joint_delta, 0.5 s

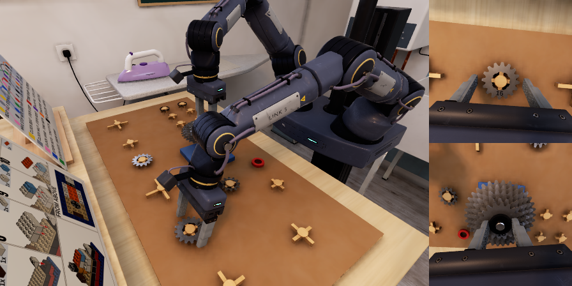R joints -14 46 12 69 -28 76 25, 555 -62 149, 0 0 -100, 14 -99 0, 41. L joints -10 69 -13 39 -10 58 8, 735 157 38, 28 0 -96, 0 -100 1, 82. Torso joints 508. Base. Camera 879 460 482, -46 -68 -56, -83 56 0

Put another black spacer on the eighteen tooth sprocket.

R500502499506499493503490 L501502500504500494501500 B500500500
